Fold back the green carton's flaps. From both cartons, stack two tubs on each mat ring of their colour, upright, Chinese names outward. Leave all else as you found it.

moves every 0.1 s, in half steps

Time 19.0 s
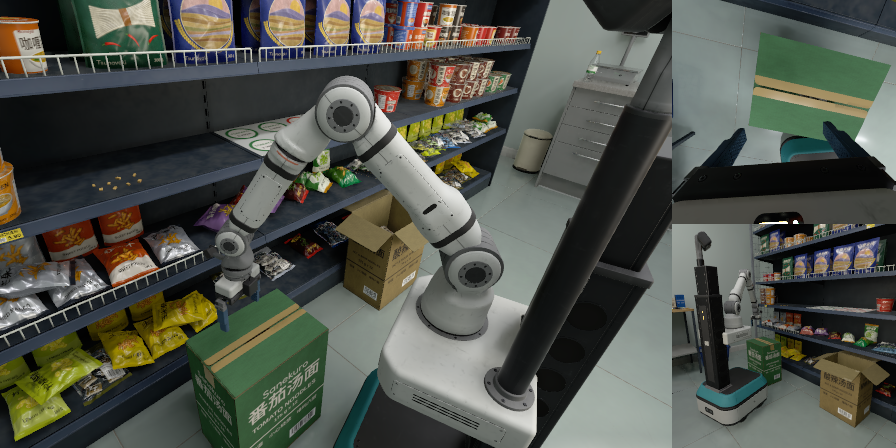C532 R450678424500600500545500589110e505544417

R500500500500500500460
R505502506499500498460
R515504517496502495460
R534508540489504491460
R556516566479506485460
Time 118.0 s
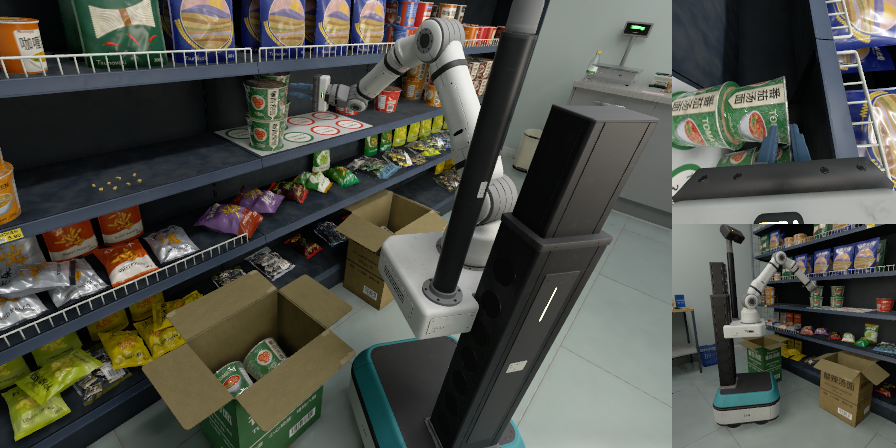C532 R468574583403500523500400500016e564521505

R516564471495530489500
R493580460490544483500
R484590457489550478500
R484588457488550477500
R483584460488546477500
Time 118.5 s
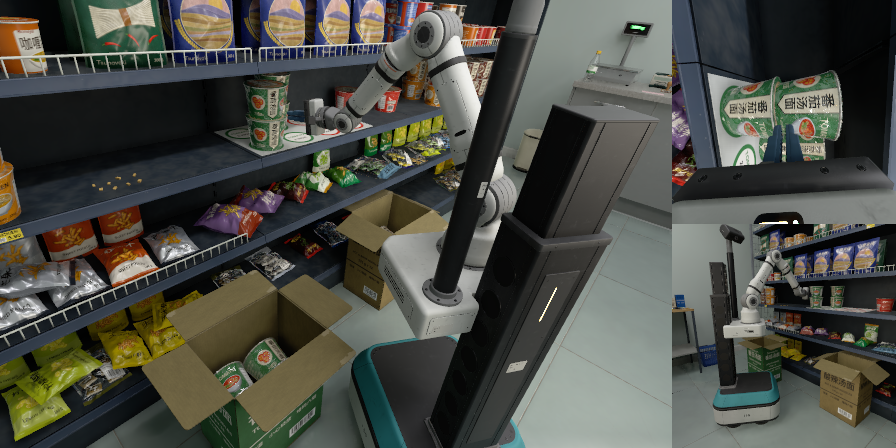C532 R466595573420518557486402512005e558517494

R481576474490536483500
R475570493493522488500
R472560516495512494500
R470542527
R470526530
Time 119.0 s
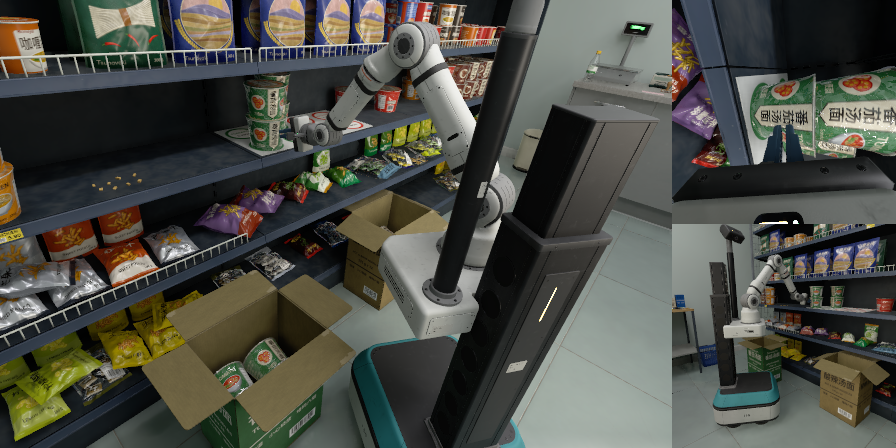C532 R459610574431526567481403518005e546524494

R468512531
R463504534
R456500542
R451502548
R448502551
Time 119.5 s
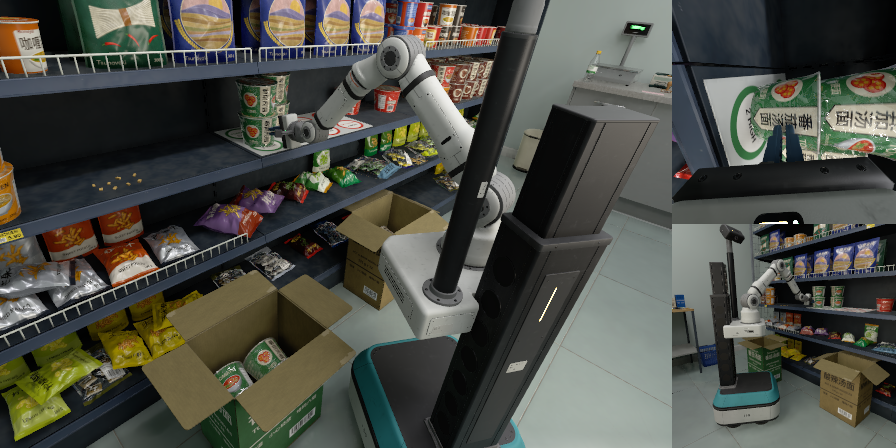C532 R448611585431526567481403518005e541532499

R448502551
R448502551
R449502552
R449502549
R454502546
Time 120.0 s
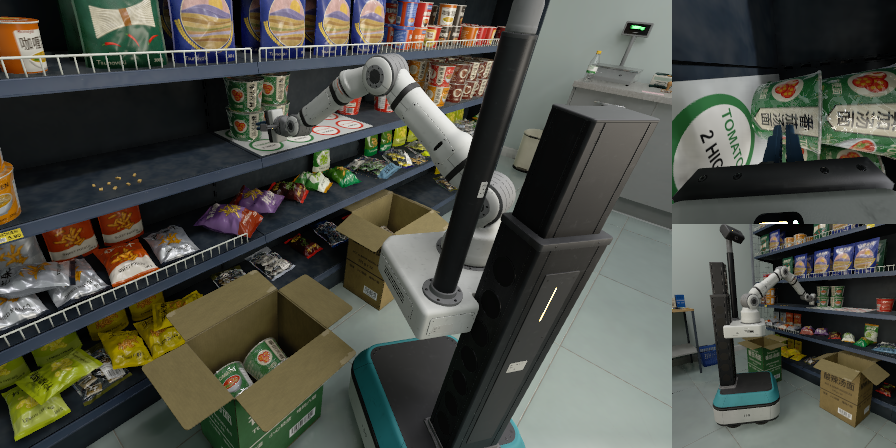C532 R434611598431526567481403518005e534544506

R463502537
R473500527
R483500517
R490500510
hold
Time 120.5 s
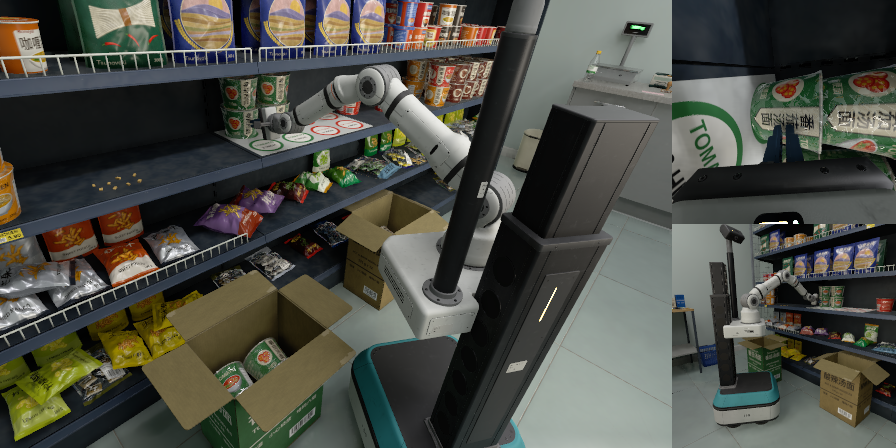C532 R429611603431526567481403518005e530551509

hold
R500500500500500500511
hold
hold
hold
hold
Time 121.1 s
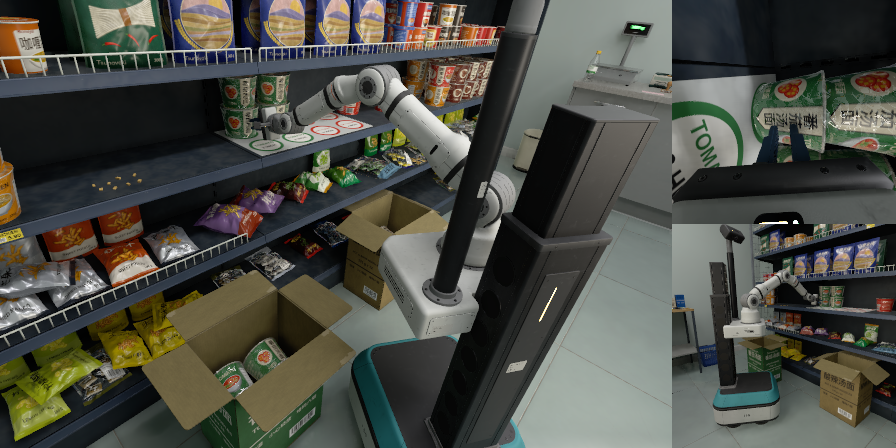C532 R429611603431526567481403518016e530551509

R504496495
R514494485
R536488464
R559484445
R579480425
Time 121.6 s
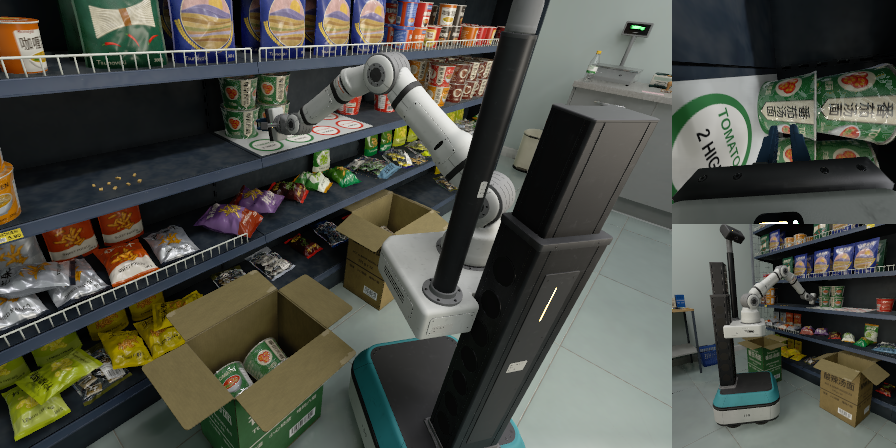C532 R438609595431526567482403518016e534542506

R590478412
R593478407
R593480407499500498506
R590494407489500498500
R585512406478500496500
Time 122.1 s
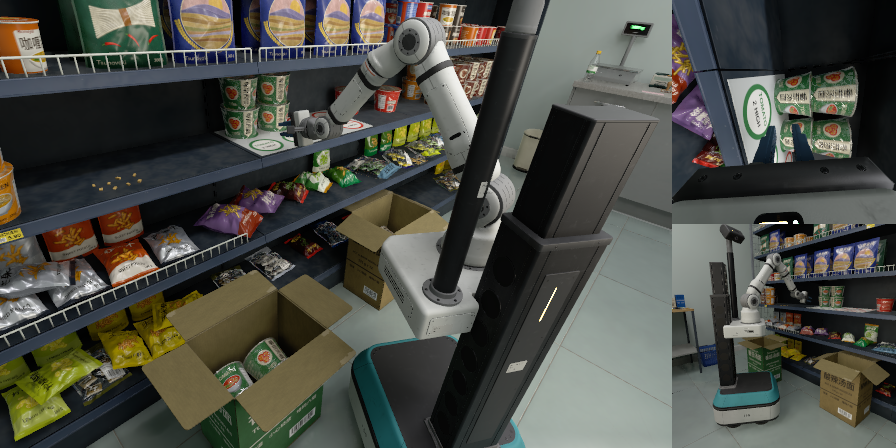C532 R462605571431529566481404523022e549521492

R566546404460500492500
R544576401445500488500
R519596397441500484500
R502602394443500480500
R488602392451500477500
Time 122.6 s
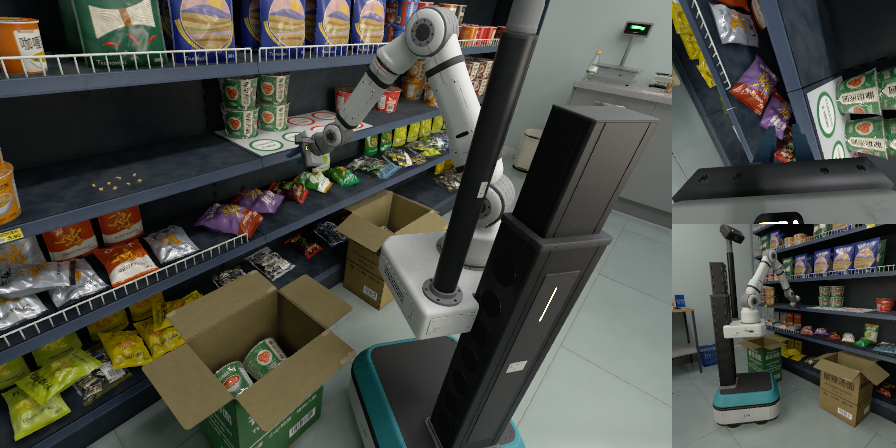C532 R469626545437564545471427562022e553516484

R482598394458498476500
R479598394464496474500
R481594395470496472500
R481592393476496473500
R481588393478496474500
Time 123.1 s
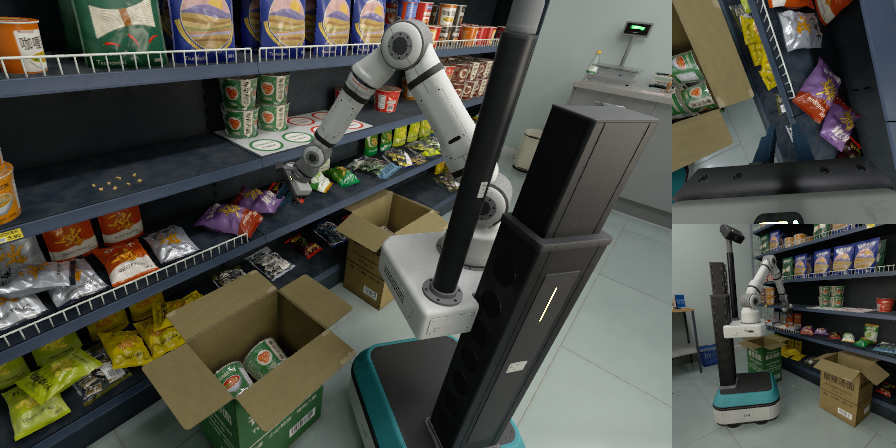C532 R464651518454586523455456578022e540523481

R485580405484496475500
R488570415489496478500
R492568417492496479500
R493576406494496478500
R496584396494494475500
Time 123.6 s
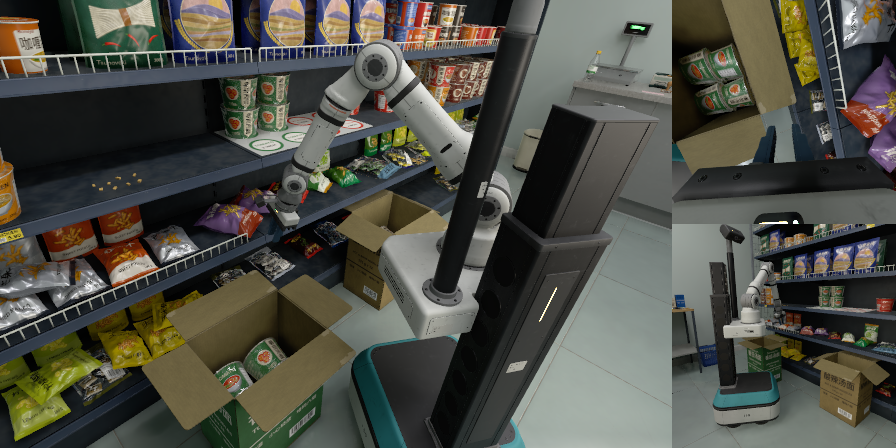C532 R461670494473595513445473579022e525533474

R502586394496492474500
R503586396497492475500
R509586397500492476500
R515586398502492476500
R520586399505490476500
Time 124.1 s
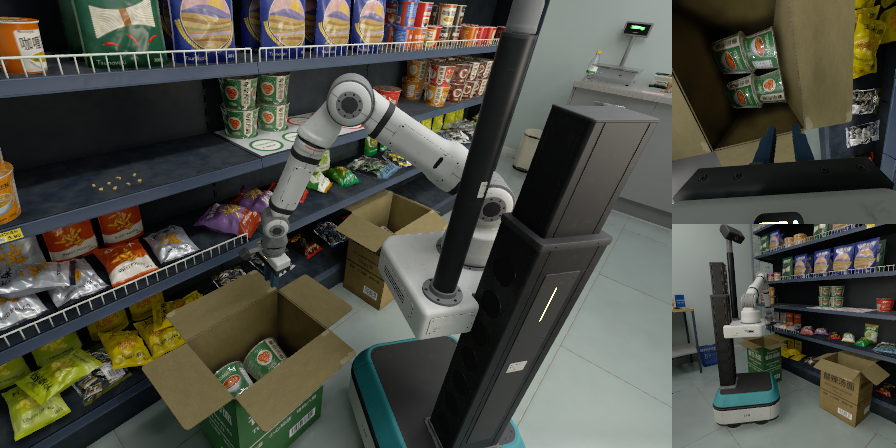C532 R463693467494599512435487575022e510550459

R524586404506490478500
R526588414507490482500
R525592430507492485500
R519600454506496491500
R510608476502498496500
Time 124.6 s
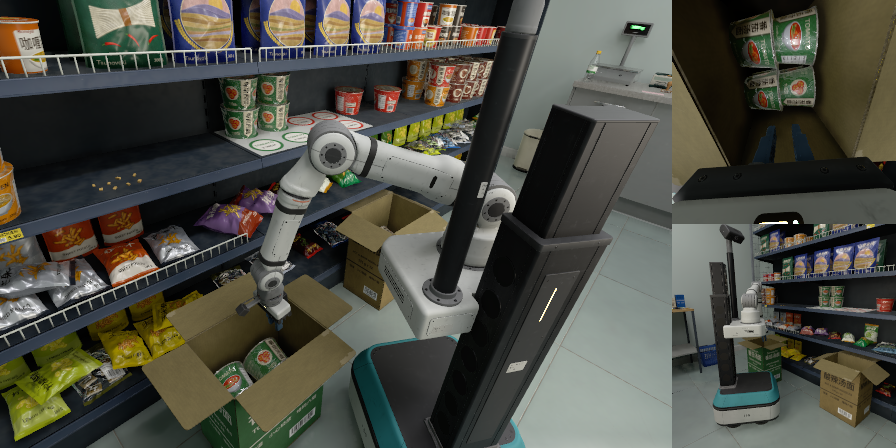C532 R469718449507598518429492570022e500572442

R504612492
R502610499
R500606500
R500592500
R501564502
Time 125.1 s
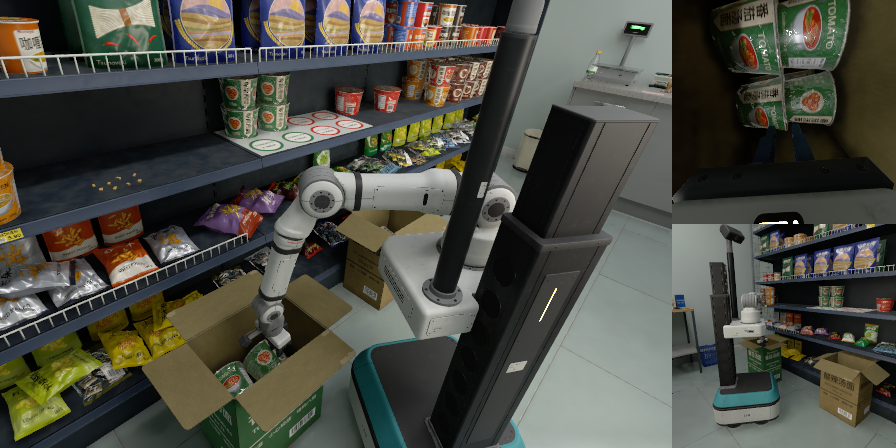C532 R469744449507598518429492570022e496598441

R500534500
R500512500
R500504500
hold
hold
R497510500505500496500
